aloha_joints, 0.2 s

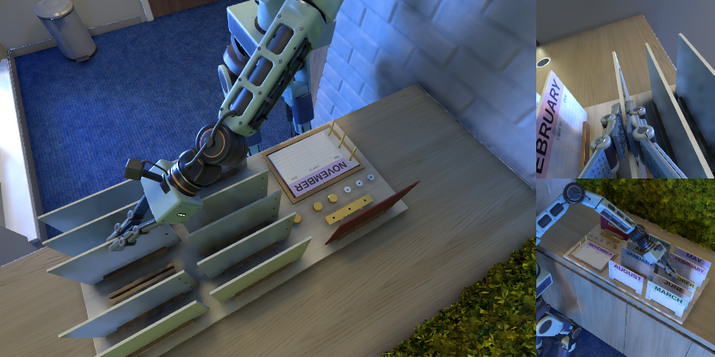R joints 12 58 -44 87 -45 16 103, 454 -599 157, -1 -83 -55, -100 1 0, 3. Torso joints 390. Base. Camera 723 -443 687, -41 26 -87, 49 87 3
[0.215, 1.011, -0.772, 1.523, -0.786, 0.279, 1.791, 0.02, 0.390, 0.000, 0.000, 0.000]

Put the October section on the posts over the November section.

[0.227, 0.956, -0.751, 1.522, -0.783, 0.311, 1.741, 0.00, 0.390, 0.000, 0.000, 0.000]
